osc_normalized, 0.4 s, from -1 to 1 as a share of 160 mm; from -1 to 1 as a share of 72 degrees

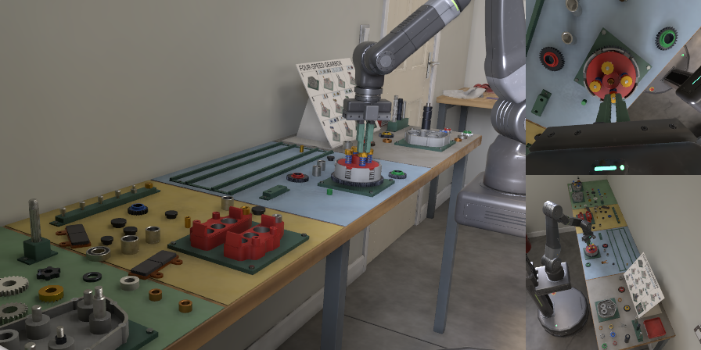R 390 208 957, 0 0 -100, -77 -64 0, 8. Base. Camera -148 1552 1283, 51 -82 -27, -84 -53 3

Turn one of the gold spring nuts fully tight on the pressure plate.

[-0.001, -0.003, -0.001, -0.001, 0.000, -0.599, 0.84, 0.000, 0.000, 0.000]
